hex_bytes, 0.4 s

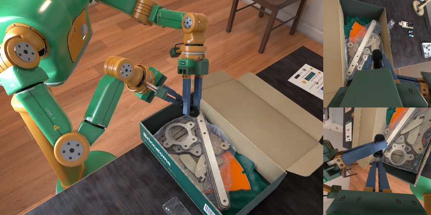R 45 586 537, 61 74 28, -55 65 -53, 6. L 86 583 496, -1 80 -60, -76 -40 -52, 29. Camera 757, 0 76 65, 100 -1 0

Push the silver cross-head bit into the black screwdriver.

86E7FE806800800800FFF800800800800800800FEB
